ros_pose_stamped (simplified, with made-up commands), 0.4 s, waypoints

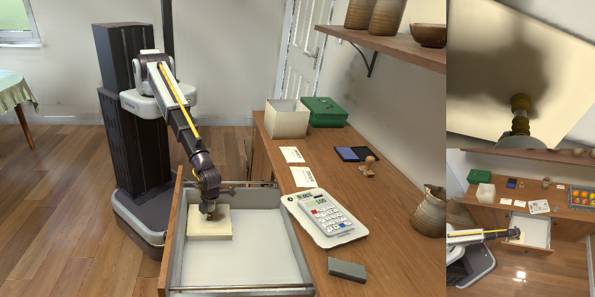R 621 -195 41, 0 0 -100, 98 -18 0, 0. Camera 1162 -745 806, -57 65 -50, 74 67 3
pose: {position: {x: 0.6214, y: -0.1951, z: 0.0411}, orientation: {x: 0.766, y: 0.642, z: -0.001, w: 0.002}}
gripper: {position: 0.0000}

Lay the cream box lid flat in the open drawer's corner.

pose: {position: {x: 0.6210, y: -0.1951, z: 0.0241}, orientation: {x: 0.766, y: 0.642, z: -0.001, w: 0.001}}
